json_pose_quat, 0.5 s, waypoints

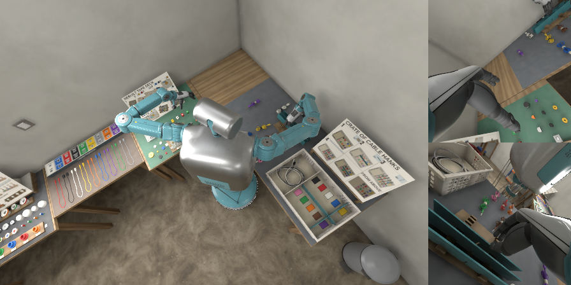R 422 -374 99, 0 0 -100, -73 68 0, 12, tips 15 33 124, 21 61 126, 4 60 125. L 348 345 308, 0 0 -100, -83 56 0, 96, tips 15 12 123, 21 -106 124, 4 -106 125. Base. Camera -310 -244 1450, 32 26 -91, 26 -95 -17
{"right": {"position": [0.422, -0.374, 0.099], "rotation": [0.000, -0.397, 0.918, 0.000], "gripper": 0.012, "thumb": [0.015, 0.033, 0.124], "index": [0.021, 0.061, 0.126], "middle": [0.004, 0.060, 0.125]}, "left": {"position": [0.348, 0.345, 0.308], "rotation": [0.001, -0.469, 0.883, -0.001], "gripper": 0.096, "thumb": [0.015, 0.012, 0.123], "index": [0.021, -0.106, 0.124], "middle": [0.004, -0.106, 0.125]}, "base": [0.000, 0.000, 0.000]}

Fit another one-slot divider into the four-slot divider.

{"right": {"position": [0.422, -0.372, 0.062], "rotation": [0.001, -0.396, 0.918, -0.001], "gripper": 0.013, "index": [0.021, 0.060, 0.126]}}
